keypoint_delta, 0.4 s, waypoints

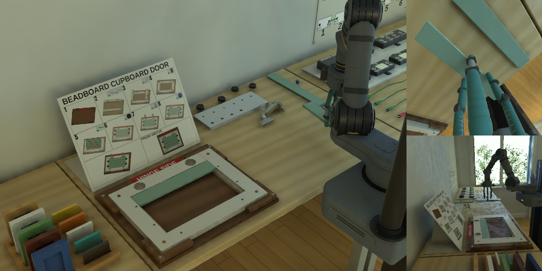R 455 1062 1590, 1 100 0, 86 -1 50, 65. Base. Camera 1906, 0 58 82, 100 0 0

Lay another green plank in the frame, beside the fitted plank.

R374492416504501533501500470 B500500500
